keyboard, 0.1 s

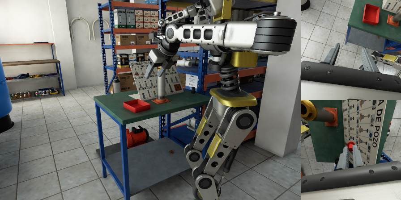R 74 96 1507, -8 99 -8, -73 0 69, 11. L 11 140 804, -38 77 52, 81 0 59, 56. Base. Camera 426, -1 30 95, 100 2 0

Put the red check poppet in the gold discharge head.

R> f3 s22 q4 x2
